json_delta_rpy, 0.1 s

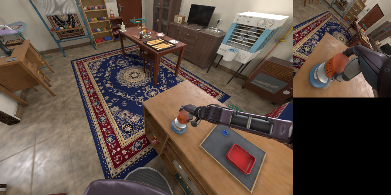R 492 -93 161, 5 4 -100, 78 63 6, 60, tips 12 4 105, 20 76 105, 4 76 105, -8 34 50, -18 33 46. Base. Camera 126 23 677, 63 22 -75, 33 -95 0

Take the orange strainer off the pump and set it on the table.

{"arm": {"position": {"x": -0.3, "y": -0.5, "z": 1.2}, "grip": 0.56}}
